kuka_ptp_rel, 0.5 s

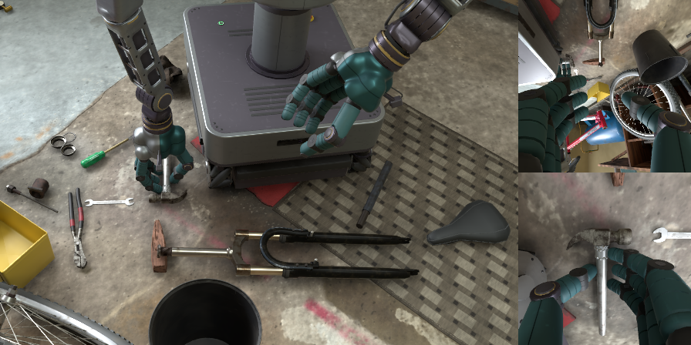R joints 56 114 -13 63 4 -13 42, 230 -392 30, 0 1 -100, -10 -100 -1, 30, tips 0 -31 232, 37 18 235, 0 27 236, -37 17 235. L joints 21 78 15 106 129 1 25, 536 -76 502, 2 -58 -81, 99 -11 11, 70, tips 0 50 232, 37 -48 235, 0 -48 235, -37 -47 234. Torso joints 17. Camera 1372 -420 1402, -62 18 -76, 20 98 7

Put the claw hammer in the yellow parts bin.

R: PTP_REL {A1 0.03, A2 0.09, A3 -0.02, A4 -0.24, A5 0.02, A6 0.15, A7 -0.02}
R: GRIP(14.7)
R: SET_index({index_x 0.0, index_y 0.8, index_z 0.7})
R: SET_middle({middle_x 0.0, middle_y -8.9, middle_z -1.1})
R: SET_ring({ring_x 0.0, ring_y 0.7, ring_z 0.8})
L: GRIP(70.0)
